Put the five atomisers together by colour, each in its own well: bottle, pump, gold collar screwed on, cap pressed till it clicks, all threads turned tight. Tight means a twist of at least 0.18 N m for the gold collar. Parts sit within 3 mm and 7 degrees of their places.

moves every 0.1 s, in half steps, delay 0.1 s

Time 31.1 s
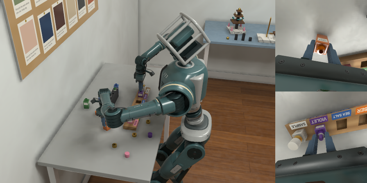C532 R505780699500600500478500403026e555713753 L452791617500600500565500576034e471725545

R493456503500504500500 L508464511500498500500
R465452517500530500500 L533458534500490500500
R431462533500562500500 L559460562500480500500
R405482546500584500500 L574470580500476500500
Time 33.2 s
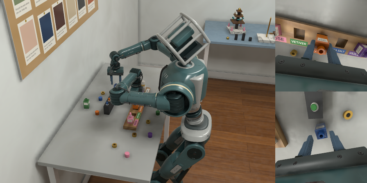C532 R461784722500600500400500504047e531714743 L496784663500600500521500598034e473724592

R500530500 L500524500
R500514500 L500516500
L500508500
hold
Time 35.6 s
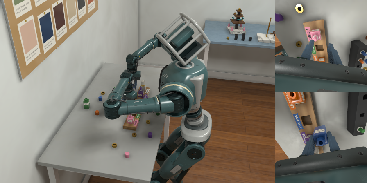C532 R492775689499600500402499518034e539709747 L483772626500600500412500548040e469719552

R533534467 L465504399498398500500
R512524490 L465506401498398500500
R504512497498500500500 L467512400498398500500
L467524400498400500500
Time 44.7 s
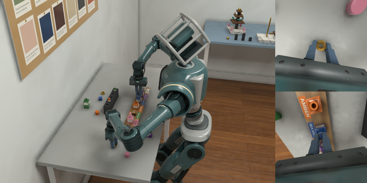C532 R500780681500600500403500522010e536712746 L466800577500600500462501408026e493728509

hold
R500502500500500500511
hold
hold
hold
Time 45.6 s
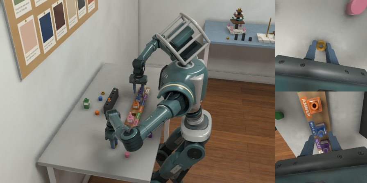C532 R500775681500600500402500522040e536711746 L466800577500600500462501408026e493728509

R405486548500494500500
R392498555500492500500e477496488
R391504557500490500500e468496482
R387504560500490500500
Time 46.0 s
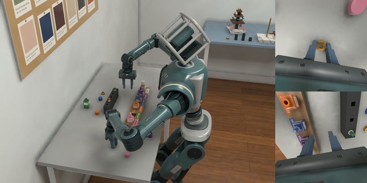C532 R480772692500600499401500517040e534709745 L466800577500600500462501408026e493728509

R387508558502492502500
R387510558502492502500
R389520558500490502500
R390534555500492502500
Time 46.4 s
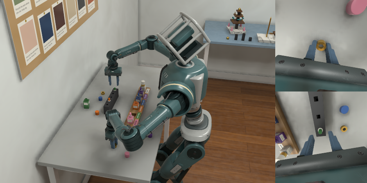C532 R455774706501600500401501510040e524710738 L466800577500600500462500408026e493728509

R407558548500494502500
R429582536500494502500
R457582522502496502500
R479558510
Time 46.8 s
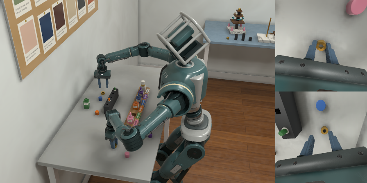C532 R438788715501600499400501506040e511718726 L466800577500600500462500408026e493728509

R493532503
hold
R500504500
hold
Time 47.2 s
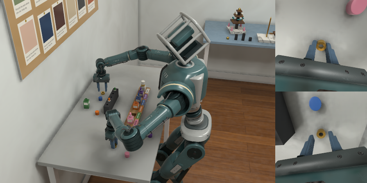C532 R436794716500600500400500505040e509723722 L466800577500600500462501408026e493728509

hold
R502520502
R503536504
R500530502
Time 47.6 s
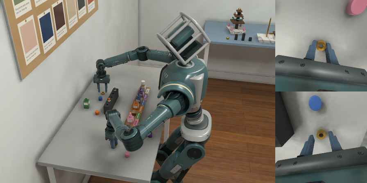C532 R437797716500600500400500505040e509724722 L466800577500600500462501408026e493728509

R498514500500500500460
hold
hold
hold
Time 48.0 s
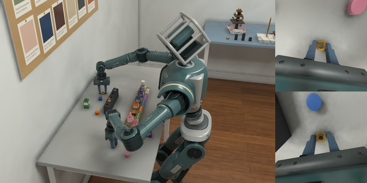C532 R436800716500600500400500505028e509726721 L466800577500600500462501408026e493728509

hold
hold
R500498500 L500498500
R502480500500498500500 L500484502500498500500
R506454497500494500500 L503466507500494500500
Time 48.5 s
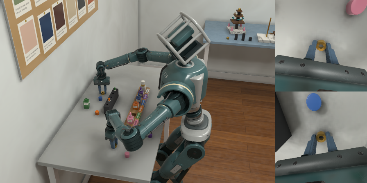C532 R436799716500600500400500505026e509726721 L466800577501600500462500407026e493728509

R519422490500480500500 L514448532500478500500
R537402481500462500500 L525438558498458500500
R563406468498436500500 L535442579498444500500
R587424455498414498500 L539448590498436500500
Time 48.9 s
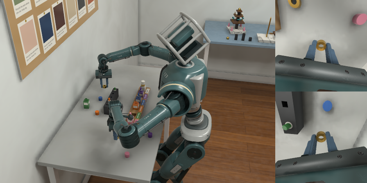C532 R442782713499600500401499483026e513718728 L470788586500600500484500401026e490726512

R602450446500400498500 L540452592500434500500
R607468443500392498500e555474543 L540454594500432500500e443494588
R609484443500390498500e549482535 L540454592500432500500
R611494440500388498500e542492527 L540456592500432500500
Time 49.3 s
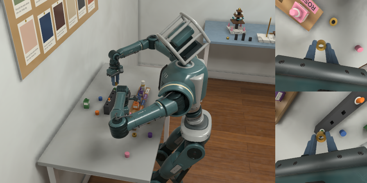C532 R464771701499600500440500420026e526710740 L479777607500600500534500406026e478726529

R611498442500388498500e537496522 L537470589500436500500
R609498443499390496500 L533484579500442500500
R607498443497392496500 L522500551500460500500
R600504447498400498500 L510516521502482500500
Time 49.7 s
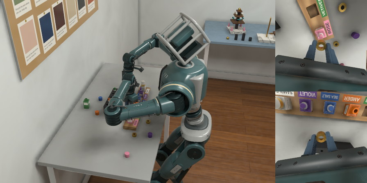C532 R488771688499600501519501402026e535709745 L487771625499600500571500430026e470725551

R568512463500430498500 L503516504
R535518479500462498500
R515514491
R506506497500496500500
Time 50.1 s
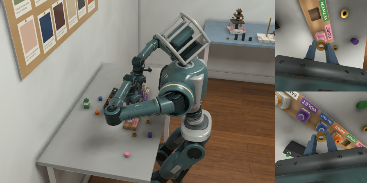C532 R500773681500600500560500420026e537711746 L488774626500600501574501433026e470727553

hold
hold
R498510500 L500510500
R500522500 L500522498
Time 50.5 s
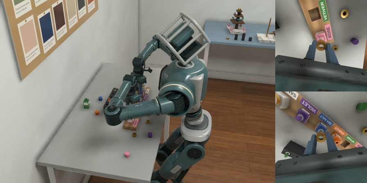C532 R500774681500600500560500420026e536711746 L488774626500600501574501433026e470727553

R500528500e498504500 L500528498
R500530500 L500530500
R500526500 L500526500
R500520500 L500520500
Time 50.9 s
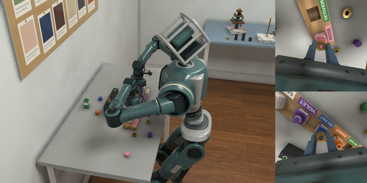C532 R500780681500600500560500420026e536713746 L488780626500600501574501433026e471729553

R500510500
hold
hold
R500502500500548498500 L498504500498548500500
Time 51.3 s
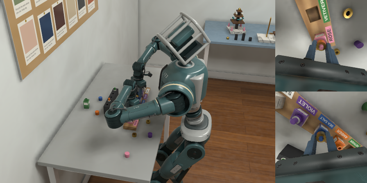C532 R500782681500600500560501420026e535714746 L488782626500600501574501433026e471731552

R500502500500594498500 L498504500498594500500
R500502500500610500500 L498504500500612500500
R500502500500612500500e502504502 L498504498500616500500
R502502500500614500500 L498504498500616500500
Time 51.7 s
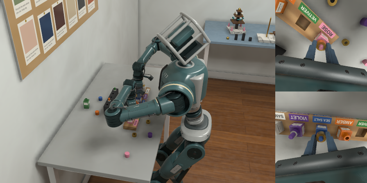C532 R500782681500600500499500400026e536715746 L488782626500600501517501401026e470729553

R500502500500612500500 L498504500500614500500
R500502500500612500500e502506502 L498504500500614500500
R500502500500612500500 L498504500500616500500
R500502500500610500500 L498504500500614500500
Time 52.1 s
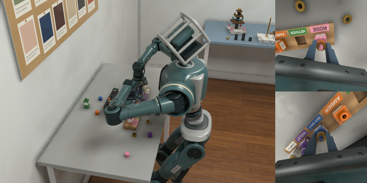C532 R500782681500600500424500435026e536716746 L488782626501600501436501423026e470726553

R500502500500610500500e500502500 L498504500500614502500e497480505
R500502500500612500500 L498504500500614502500
R500502500500612500500 L498504500500614500500
R500502500500612500500 L500504500500614500500
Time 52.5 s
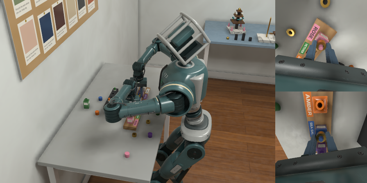C532 R500782681500600500401500513026e536717746 L488782626500600500400500498026e469723553

R500502500500612500500e500504498 L500504500500616500500
R500502500500612500500 L500504500500616500500
R500502500500612500500 L500504500500614500500
R500502500500612500500 L500504500500616500500
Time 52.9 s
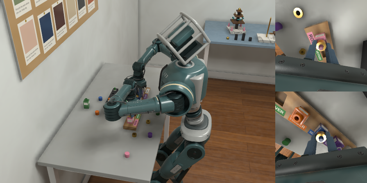C532 R500782681499600500445500583026e537718746 L488782626500600500434500575026e469720554

R500500500502610498500e498502500 L500504498500614498500
R500500500502612498500 L500504498500616498500
R500500500500612500500 L500504498500614500500
R500500500500612500500e502502502 L500504498500614500500
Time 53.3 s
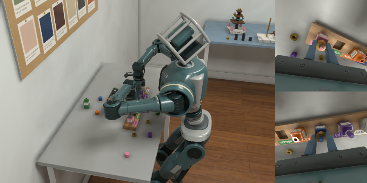C532 R500782681500600500525500597026e537720746 L488782626500600500513500599026e469719554

R500500500502612498500 L500504498500614498500e499484504
R500500500502612498500 L500504498500614498500
R500500500502610500500 L500504498500614500500
R500500500502610500500e500500500 L500504498500614500500
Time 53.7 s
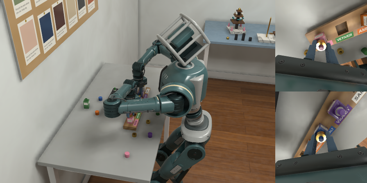C532 R500782681500600500589500546026e537722746 L488782626500600500583500555026e469716554

R500500502502606500500 L500504498500608498500
R502502502500566500500 L500504498500568498500
hold
R500500500500504498500 L500504498498504500500
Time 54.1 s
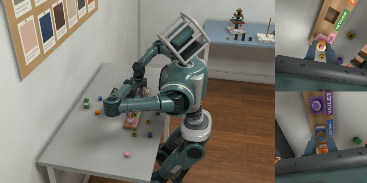C532 R500782681499600500599501487026e537722746 L488782626500600501600500496026e469715554

hold
hold
L500500500500500500500
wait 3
R500500500500500500510 L500500500500500500510
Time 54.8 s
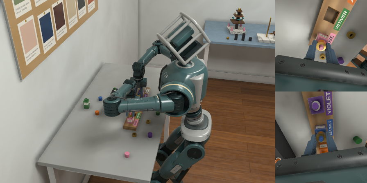C532 R500782681500600500599500486026e537722746 L488782626500600500600500495026e469715554

R500500500500500500508 L500500500500500500509
hold
hold
R500500500500496500500 L500500500500496500500
